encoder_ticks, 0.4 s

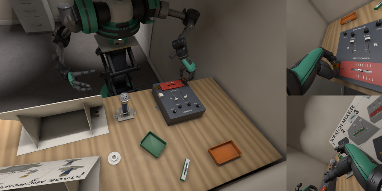R joints -37 26 32 127 141 -32 -4, 393 -299 213, 45 88 16, 89 -46 0, 96, tips 15 -12 123, 21 106 124, 4 106 125, -13 107 122, -28 104 102. L joints 84 63 -84 119 43 -81 84, 520 240 119, 1 0 -100, -91 -41 0, 17, tips 15 -30 124, 24 -61 125, 6 -62 125, -10 -42 56, -22 -42 51. Torso joints 220. Base. Camera 983 -368 744, -54 36 -76, 48 88 8
1629,2345,2413,3496,3658,1681,2007,96,15,-12,123,21,106,124,4,106,125,-13,107,122,-28,104,102,3002,2760,1090,3399,2541,1125,3007,17,15,-30,124,24,-61,125,6,-62,125,-10,-42,56,-22,-42,51,220,0,0,2048

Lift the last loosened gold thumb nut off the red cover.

1630,2345,2413,3496,3658,1681,2007,96,15,-12,123,21,106,124,4,106,125,-13,107,122,-28,104,102,2991,2885,1104,3377,2698,1422,2546,2,16,-45,119,23,-54,123,6,-55,122,-11,-42,57,-22,-42,51,220,0,0,2048
